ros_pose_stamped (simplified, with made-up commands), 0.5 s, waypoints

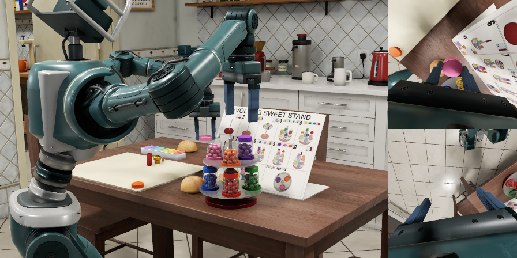R 339 -362 370, -1 0 -100, 0 100 0, 110. L 530 313 177, 1 1 -100, 92 -40 1, 45. Base. Camera -233 -1522 575, 36 92 -18, 93 -37 -2
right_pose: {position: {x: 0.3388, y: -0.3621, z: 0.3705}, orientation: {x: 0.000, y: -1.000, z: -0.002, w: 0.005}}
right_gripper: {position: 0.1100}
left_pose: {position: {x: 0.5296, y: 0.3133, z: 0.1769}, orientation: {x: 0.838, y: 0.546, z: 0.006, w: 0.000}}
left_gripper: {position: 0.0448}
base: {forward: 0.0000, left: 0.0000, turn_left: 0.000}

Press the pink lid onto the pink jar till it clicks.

right_pose: {position: {x: 0.3388, y: -0.3620, z: 0.3703}, orientation: {x: 0.000, y: -1.000, z: -0.002, w: 0.004}}
left_pose: {position: {x: 0.4986, y: 0.1792, z: 0.2353}, orientation: {x: 0.838, y: 0.546, z: 0.002, w: 0.001}}
left_gripper: {position: 0.0344}
base: {forward: -0.0001, left: 0.0001, turn_left: 0.000}
